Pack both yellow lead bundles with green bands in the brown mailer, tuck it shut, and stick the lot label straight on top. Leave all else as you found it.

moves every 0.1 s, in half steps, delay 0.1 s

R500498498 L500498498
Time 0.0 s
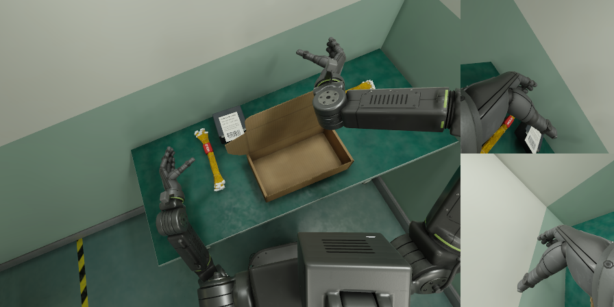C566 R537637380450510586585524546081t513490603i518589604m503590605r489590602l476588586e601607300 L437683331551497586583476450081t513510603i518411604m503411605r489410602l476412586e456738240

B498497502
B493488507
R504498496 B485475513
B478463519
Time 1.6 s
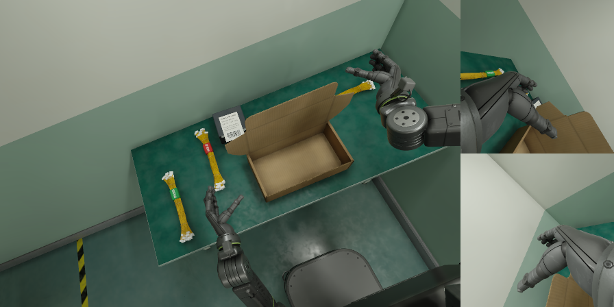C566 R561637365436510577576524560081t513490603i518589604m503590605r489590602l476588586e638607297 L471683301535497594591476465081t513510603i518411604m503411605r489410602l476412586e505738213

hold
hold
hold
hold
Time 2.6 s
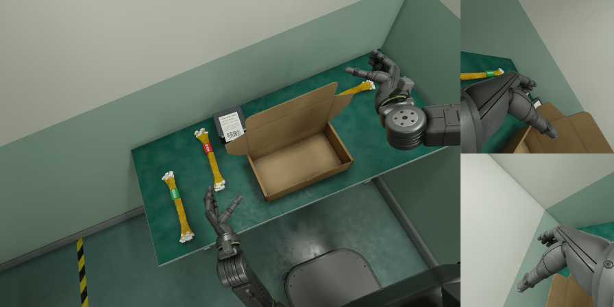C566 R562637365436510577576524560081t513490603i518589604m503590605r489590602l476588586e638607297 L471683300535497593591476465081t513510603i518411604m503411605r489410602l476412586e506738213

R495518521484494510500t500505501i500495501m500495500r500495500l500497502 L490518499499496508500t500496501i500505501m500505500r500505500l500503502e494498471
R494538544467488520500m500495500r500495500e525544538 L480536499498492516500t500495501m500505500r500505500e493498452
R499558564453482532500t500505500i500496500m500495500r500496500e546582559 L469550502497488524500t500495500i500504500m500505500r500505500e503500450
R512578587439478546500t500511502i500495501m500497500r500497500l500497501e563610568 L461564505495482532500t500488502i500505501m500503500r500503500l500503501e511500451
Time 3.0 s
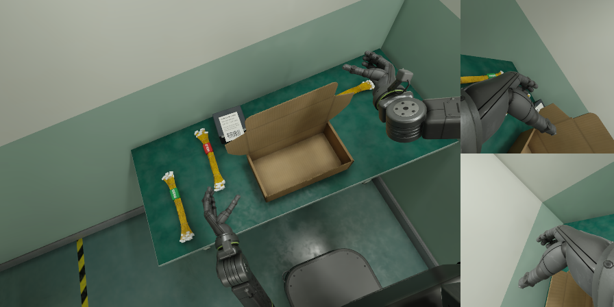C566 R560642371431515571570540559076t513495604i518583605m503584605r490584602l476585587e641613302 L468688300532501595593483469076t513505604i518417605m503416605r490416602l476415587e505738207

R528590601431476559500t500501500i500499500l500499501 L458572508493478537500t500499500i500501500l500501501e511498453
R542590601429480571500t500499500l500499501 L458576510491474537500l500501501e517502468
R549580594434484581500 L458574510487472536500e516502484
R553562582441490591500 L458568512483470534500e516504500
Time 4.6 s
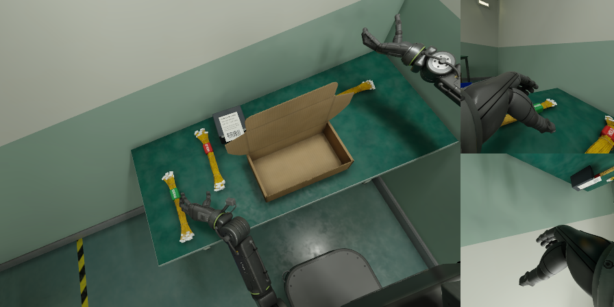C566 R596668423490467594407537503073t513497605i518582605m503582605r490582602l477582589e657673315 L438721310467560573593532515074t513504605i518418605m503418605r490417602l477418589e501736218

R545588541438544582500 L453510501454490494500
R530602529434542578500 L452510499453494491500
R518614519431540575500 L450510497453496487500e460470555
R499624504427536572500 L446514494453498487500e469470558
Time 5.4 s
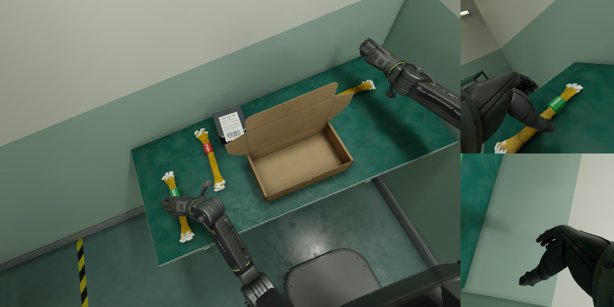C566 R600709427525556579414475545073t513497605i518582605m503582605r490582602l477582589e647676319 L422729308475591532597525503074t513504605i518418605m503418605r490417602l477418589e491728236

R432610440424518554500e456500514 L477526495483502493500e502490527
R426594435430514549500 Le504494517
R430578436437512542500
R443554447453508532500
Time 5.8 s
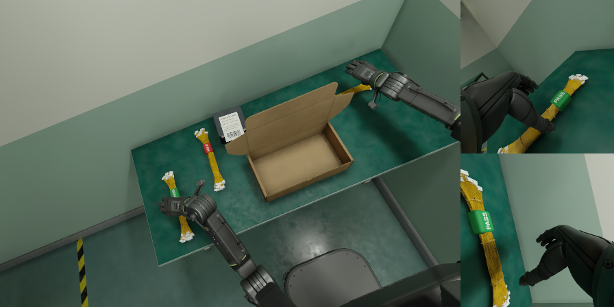C566 R588727417510587547427474563073t513497605i518582605m503582605r490582602l477582589e641676321 L419732308478594525597523500074t513504605i518418605m503418605r490417602l477418589e492727239

R459534460467504522500 L501500496500500500500
R477518477
R490508486491500505500
L500498498
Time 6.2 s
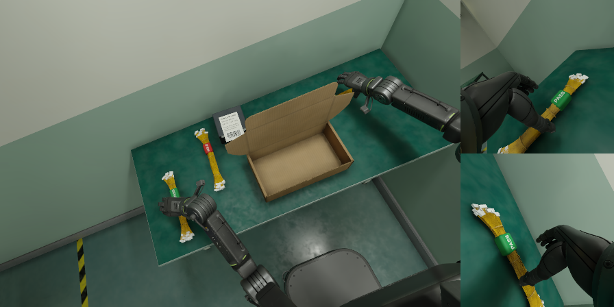C566 R583732412502594534430477568073t513497605i518582605m503582605r490582602l477582589e639678321 L419733307478594525597522500074t513504605i518418605m503418605r490417602l477418589e492727239

hold
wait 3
R501496496
R501494494
hold
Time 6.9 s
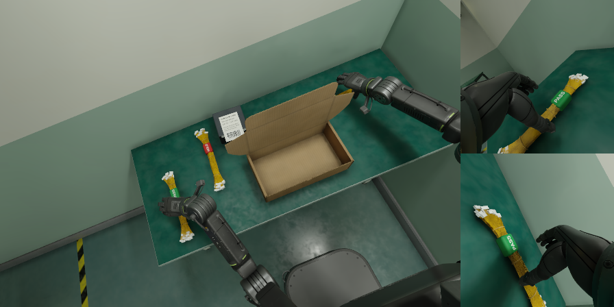C566 R583732411502594533430477568073t513497605i518582605m503582605r490582602l477582589e639678321 L419732307478594525597523500074t513504605i518418605m503418605r490417602l477418589e492727239

hold
R503498496
L500498498
hold
R501500496t500502500i500497500m500497500r500497500l500497501 Lt500497500i500503500m500503500r500503500l500503501
R498508498t500504500i500495500m500495500r500495500l500495502 L498506498t500495500i500505500m500505500r500505500l500505502
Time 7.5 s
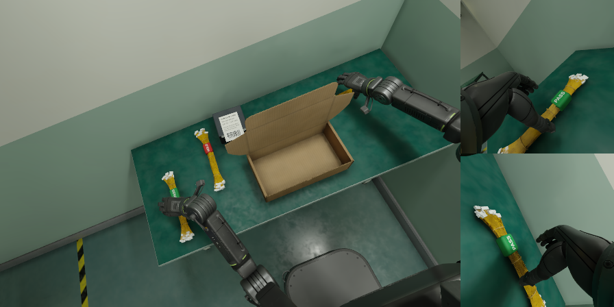C566 R583732411502594533430477568072t513497605i518582605m503582605r490582602l477581589e639678321 L419732307478594525597523500073t513503605i518418605m503418605r490418602l477419589e492727239

R496518499t500504500m500495500r500495500l500495502 L496518499m500505500r500505500l500505502
R493536503t500504500i500496500m500495500r500495500l500495501 L492538503500502500500t500496500i500504500m500505500r500505500l500505501
R491552507t500504500i500495500m500495500r500495500l500495500 L489554505t500495500i500505500m500505500r500505500l500505500
R493558509t500504500m500495500r500495500l500497500 L489560507m500505500r500505500l500503500
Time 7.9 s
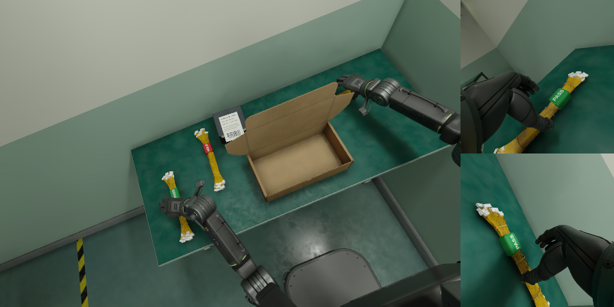C566 R582737412502594533430477568061t513502605i518576605m503575605r490575602l478571593e636681321 L418738308478594525597523499061t513497605i518424605m503425605r490424602l478429593e492728238

R493556507i500495500m500495500r500495500l499500499 L491556507500502500500t500496500i500505500m500505500r500505500l499500499
R497544504t500504500i500495500m500495500r500495500l499502498 L493542505t500496500i500505500m500505500r500505500l499498498
R500528502i500495500m500495500r500495500 L498528502t500496500i500505500m500505500r500505500
R500514498t500504500i500495500m500495500r500495500 Lt500496500i500505500m500505500r500505500
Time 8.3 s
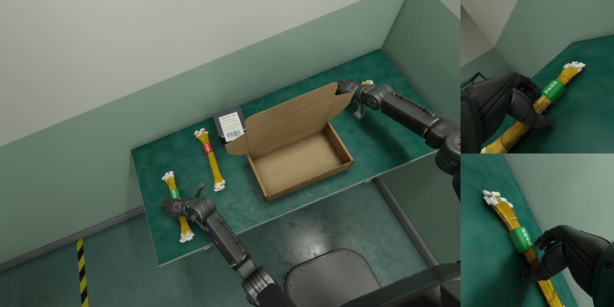C566 R581745414502594533430477568051t513506605i518569605m503569605r490569602l477569592e629686321 L416745309479594525597522499050t513493605i518431605m504431605r490431602l477431592e492728238

R500512498t500504500i500495500m500495500r500495500l499498499 L500512500t499495500i500505500m500505500r500505500l500502499
Rt500505500i500495500m500495500r500495500l500495500 L498512502500500500500t498495500i500505500m500505500r500505500l500505500
Ri500495500m500495500r500495500l500494500 Lt498495500i500505500m500505500r500505500l500506500
Rt500505500i500498500m500495500r500495500l500494500 Li500501500m500505500r500505500l500506500
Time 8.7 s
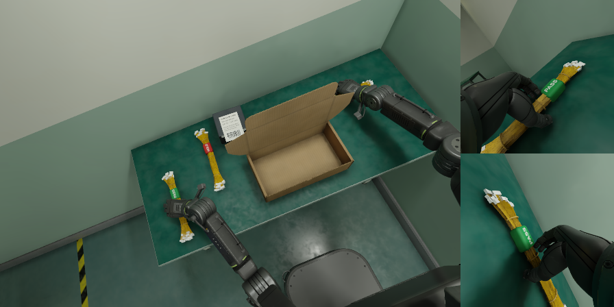C566 R581745413502594533430478568043t512508604i518565606m504563605r490563602l477566591e628686321 L417745309479594526598522499043t514492604i518435606m504437605r490437602l477434591e492728238

Rt501505500i500500499m500495500r500495500l500494500 Lm500505500r500505500l500506500
Rt501506500i500501500m500495500r500495500l500494500 Lt499494500i500499500m500505500r500505500l500506500
Rm500495500r500495500l500494500 Lm500505500r500505500l500505500
Rt502506500m500500499r500495500l500495500 Lt499494500m500505500r500505500l500505500
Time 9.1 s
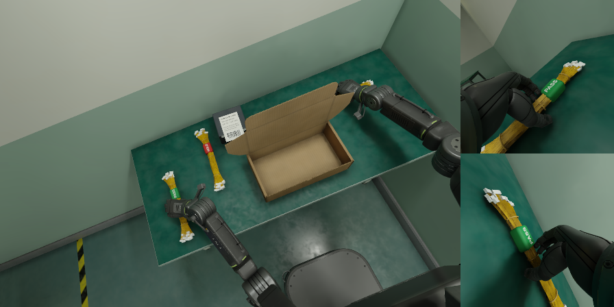C566 R581745413502594533430478568038t511511604i518565605m503559606r490557602l477559591e627687321 L417745309480594526598522499040t514490604i518435606m504442605r490443602l477441591e492728238

Rt502506500m500500499r500495500l500495500 Lt499494500m500500499r500505500l500505500
Rt502506501m500501500r500495500l500495500 Lt499494500m500499500r500505500l500505500
Rr500495500l500495500 Lt499494500r500505500l500505500
Rt502505500i500497500m500499500r500504500l500504500 Lt499494500m500499500r500505500l500505500
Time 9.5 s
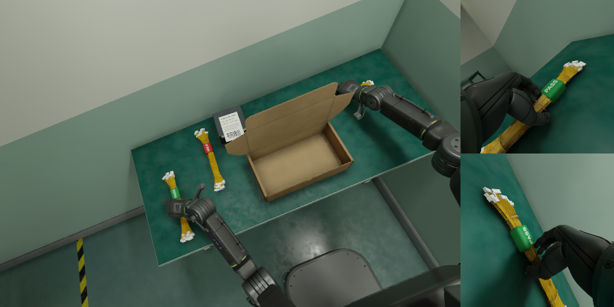C566 R581745413502594533430478568034t511516605i518565606m503560605r490552602l477552591e628687321 L417745309479594526598522499036t514487604i518435606m503442605r490449602l477447591e492728238

Rt503517496i500490498m500495498 Lt499494500r500505500l500504500
Rt504528491i500484497m500492497 Lt498494500r500500499l500505500
R498504498t505531489i500484496m500491497 L500502498500500502500t499488498i500507499m500503499r500494499l500492500
R498502498t504531489i499482496m500488497r500496499 L505494495502500502500t501476494i500513498m500507498
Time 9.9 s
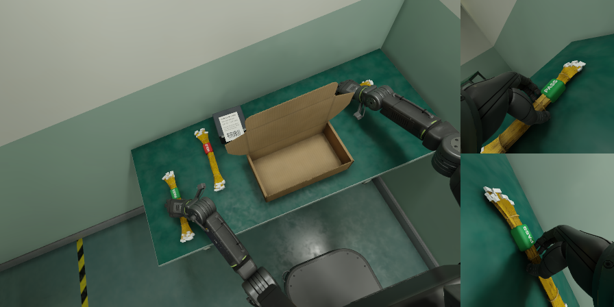C566 R582746414502594533431478568029t511520604i518563605m503559605r490556602l477558591e628687321 L417745309479594526598522498032t514483605i517435605m503442605r489448602l476451592e493728238

R501496496i499481495l500498500 L516476488505502505500t502468488i500518496m500509497
R503492492500498500500t504529489m501488496 L535452479509506507500t502471489m500509497r500501500
R510484489498496500500t504530489r500497499 L561436470516512512500t502478493i499515497m500510497l500502500
R516474486496496497500 L583430459522518515500m501511497e539536427
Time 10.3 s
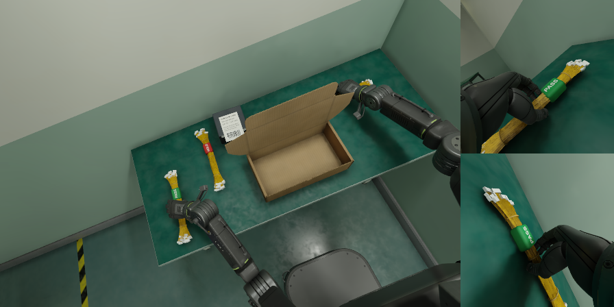C566 R582746414502594533430478568028t512519604i517562605m503558605r490553601l477556592e630686321 L421740307477592531597526497028t513480604i518437605m503442605r489445602l477443592e496731233

R525464483497494495500t503527491i500484496m500490497r500498500 L595434455526522518500t503475491i499517496m501512496r500503499e534536402
R531458478495492493500t502522493i500488497m500492497r500500501 L599442456527526520500t503471489i500518495r500503499e528530387
R538456471491488493500t502524493i500487497m500491497 L600452464527532520500t503470488i500519495m500512495e528522389
R545456468489486490500t503527491i499485496 L597460473527534520500e533516398
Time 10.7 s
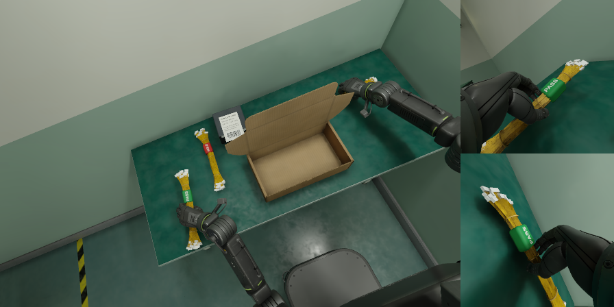C566 R586740411504595530426483565028t511519604i518561605m503558605r489553602l477556592e638682321 L436730301472583547592537488027t514480604i518438605m504443605r489446602l477445592e501737216

R551456465486484488500t503530489i499484496m501490496r500501500 L593464483523538521500i499518495
R554456459484482486500t504531488i499483495m501489496 L588466490521538521500
R553456455484482486500t504533487i500480495m501486496r500496499l500498500 L583468500519540523500
R550456449484482484500l500497500e550464489 L582468508515540522500
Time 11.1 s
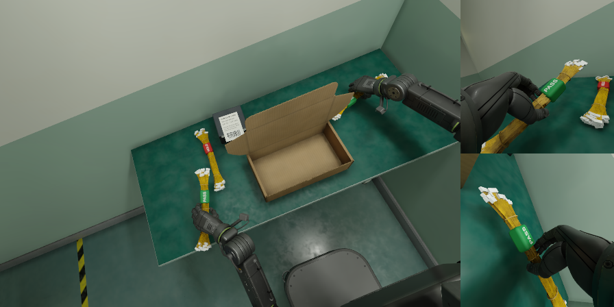C566 R595733405509597523420494559027t511519604i518561605m504558605r489553602l477556592e647677319 L451724299474573563583551475027t514480604i517438605m503443605r489447602l477445592e506738202

R542458443482482483500e544466488 L581468516511542522500
R535456440482484483500e542462486 L579466523509542523500
R527458439484486486500 L579466529505544523500
R518460442486488488500 L579466538501544522500
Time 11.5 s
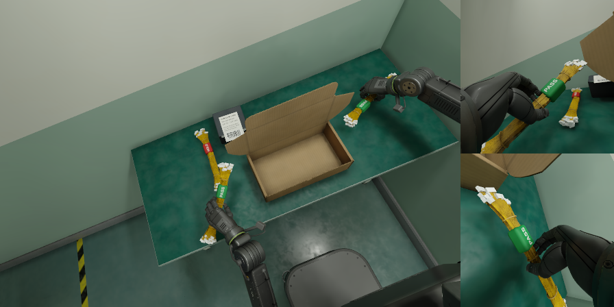C566 R602726395516598515414506551027t511519604i519560606m504557606r489551602l477553591e656671317 L465718303481567572567562460027t514480604i517438605m503444605r489447602l477445592e503736195

R511466451487492490500 L582464546497544522500
R505474462491494493500 L585466553493542521500
R501482476495496495500 L587468557489542521500e423470548
L590468561483542520500
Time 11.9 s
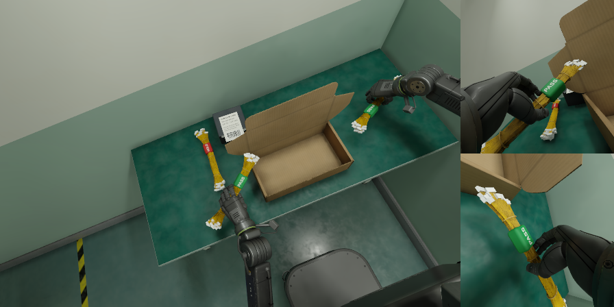C566 R603722388520597511413513547027t511519604i519560606m504557606r489551602l477553591e659668315 L479713312490567573548568444027t514480604i517438605m503444605r489447602l477445592e493733199

L592470566479542517500
L595474568476540515500
L597478570474538510500
L601482573471536508500
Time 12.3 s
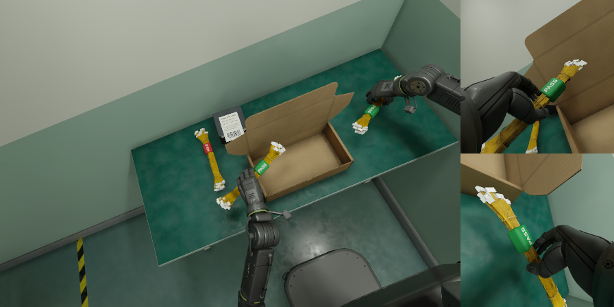C566 R603721388520597510412514546027t511519604i519560606m504557606r489551602l477553591e659668315 L495709323499576565527563427027t514480604i517438605m503444605r489447602l477445592e482728214

L601490571467536503500
L603498571464534499500t501470488
Ri498482495r501497499 L602510567462530495500
L598522562461526490500
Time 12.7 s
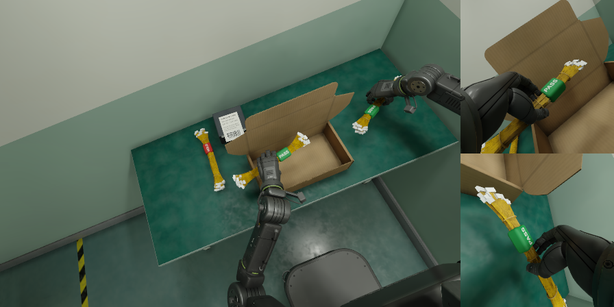C566 R603721388520597510413513547027t511519604i519560606m504557606r489551602l477553591e659668315 L510709334508586551514549414027t514480604i517438605m503444605r489447602l477445592e482724231

L591530553464522487500
L581536544466518485500e535476578
L564536533472512486500e522476558
L543530522479508489500e507478539
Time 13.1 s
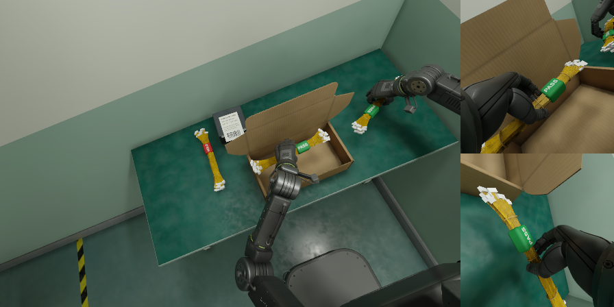C566 R603721388520597510412513547027t511519604i517560606m504557606r490551602l477553591e660668315 L526716343521594528505528404027t514480604i517438605m503443605r489447602l477445592e489719249

L525520512487504492500e501482522
Le498490512
hold
hold
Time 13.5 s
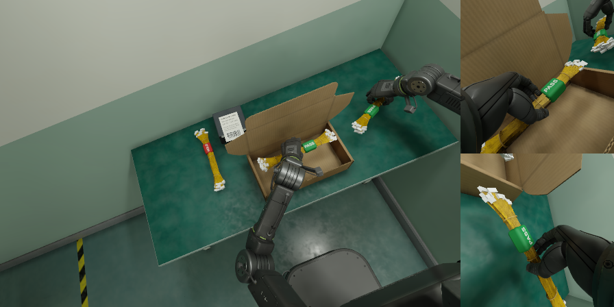C566 R603721388520597510412513546027t511519604i517560606m504557606r490551602l477553591e660668315 L530719344524594522504522403027t514480604i517438605m503443605r489447602l477445592e488717252

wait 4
R497496495 L497500495
hold
hold
hold
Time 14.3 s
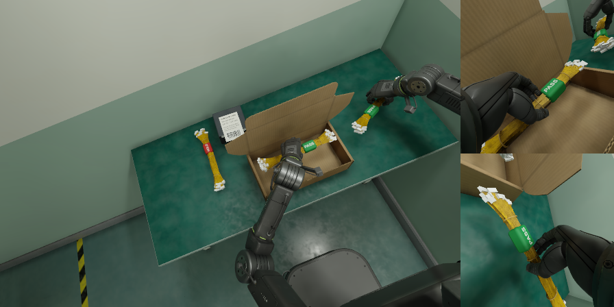C566 R603721388520597510413513547027t511519604i517560606m504557606r490551602l477553591e660668315 L530719344524594522504522403027t514480604i517438605m503443605r489447602l477445592e488718252

hold
L500506498
L500520500498500502500
L499544504
L499564510499502504500
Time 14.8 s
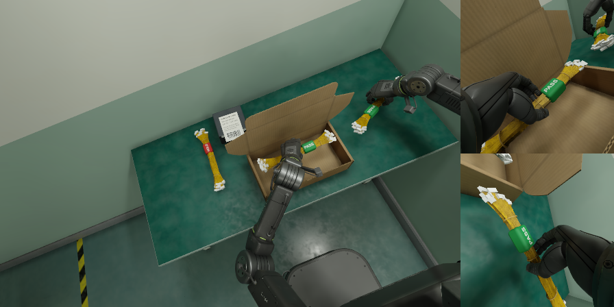C566 R603721388520597510412513546027t511519604i517560606m504557606r490551602l477553591e660668315 L530722345524595521504521402027t514480604i517438605m503443605r489447602l477445592e489718251

L496582514
L494588515
L492584515500500500500
Rt503534487m500486494 L492574513
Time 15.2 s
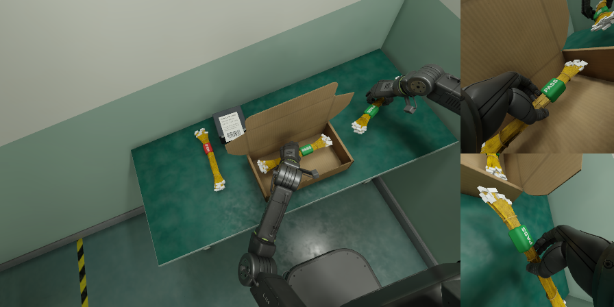C566 R603721388520597510412513546027t511519604i517560606m504557606r490551602l477553591e660668315 L529736348523595521503521402027t513480604i517438605m503443605r489447602l477445592e491721249

L493552509
L495534505
hold
hold
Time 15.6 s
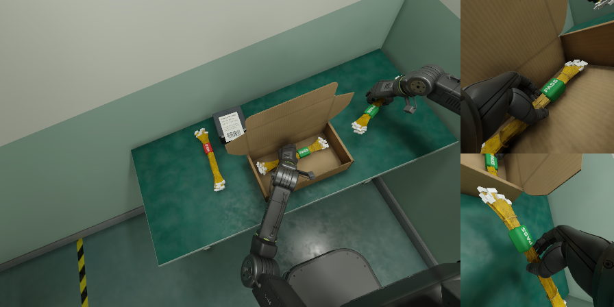C566 R603721388520597510412513546027t511519604i517560606m504557606r490551602l477553591e660668315 L528744349523595521503521402027t513480604i517438605m503443605r489447602l477445592e492723248

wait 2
Lt500484496i501509499m501506498r500501500
L498494498t499500500i500501500m500501500r500501500
R494494487498502500500 L499486494t500501500i500499500m500499500r500499500l500499500
R488490474496506501500 L500474488t500501500i499498500m500498500r500498500l500498500
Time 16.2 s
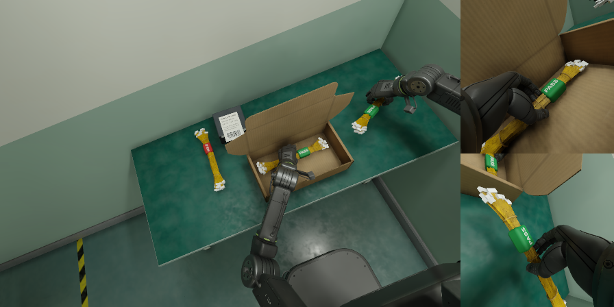C566 R603721388520597510413513547027t511519604i517560606m504557606r490551602l477553591e660668315 L528744349523595521503521402030t513482605i517437605m503443605r489447602l477445592e492723248

R473482450492512501500 L499452476501498496500t501500500i500497500m500497500r500497500l500497500
R460474428488518502500 L498430459503498494500t500502500i500497500m500497500r500497500l500496500
R441468407483522504500 L493412438504496488500t500508500i500492500m500491500r500489500l500487500
R426468395479524503500 L487404419504494484500t499510500i500491500m500489500r500488501l500487500
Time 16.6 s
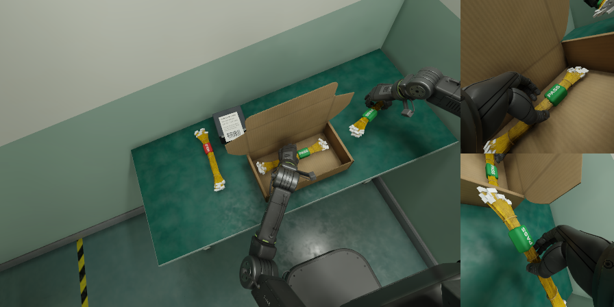C566 R599719380520598504416515552027t511519604i517560606m504557606r490551602l477553591e662666313 L528736345525594522504522402035t513484605i517434605m503440605r489443602l477441592e489723246

R412468395479524503500e482480512 L477408404505490477500t499507500i501494500r500488500l501490500
R402470397480522501500e465480519 L469416393506488471500i501499500r500493500e475500452
R390472408484520502500e447480529 L457430389507486465500t500501500i501502500l500497500e453508406
R381476416488516500500 L449440392508484461500i500503500e452506394
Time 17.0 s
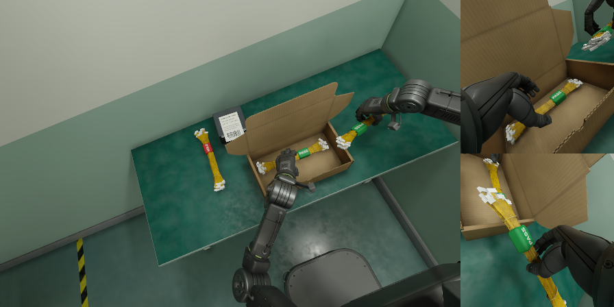C566 R584714362518598490423520561027t511519604i517560606m504557606r490551602l477553591e658663316 L525720330535590527513524404051t513492605i518427605m503430605r489430602l477429592e483724234

R373478429496514501500 L437450402510482459500i500502500e458500385
R367484439502512500500 L429458417508482457500
R364492446510510501500 L422466436508482457500
R361500452516510500500 L416472454508480457500
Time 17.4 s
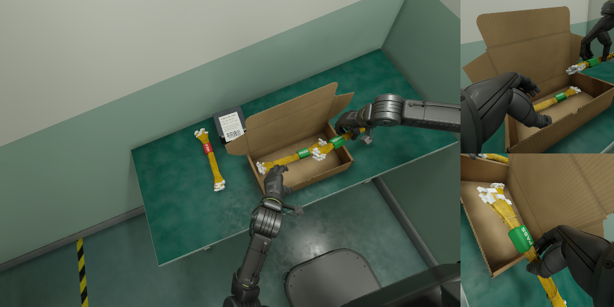C566 R563711351517598487429522567027t511519604i517560606m504557606r490551602l477553591e643660322 L515712315552578536528524407051t513492605i518429605m503429605r489430602l477427592e477724215

R365512456524510501500 L411476471508480457500
R370524459530512504500e375494512 L407478487510478455500
R390534466534514505500e386486504 L403480502510478455500
R411538473533514507500e399490498 L403482514508478457500
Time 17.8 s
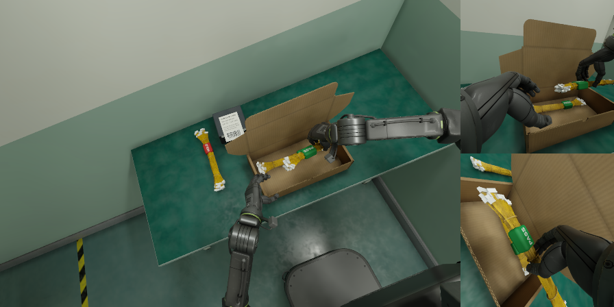C566 R543713345517599496432514572027t511519604i517560606m504557606r490551602l477553591e628661324 L502708311564563545542520412051t513492605i518429605m503429605r489430602l477427592e476723206

R440536479527512506500e424498495 L401484528508478457500
R464530487521508505500e452500495 L402484538508476459500
L402484547508474459500
L406482551508472461500
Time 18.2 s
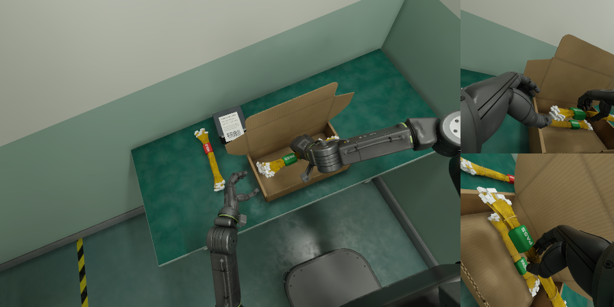C566 R530719341514598513438499578027t511519604i517560606m504557606r490551602l477553591e612659324 L483704316571541557559510420051t513492605i518429605m503429605r489430602l477427592e476725207

L411482554507470467500
R502498498 L417482557506468473500
L427484556505470482500
L440486554503472492500
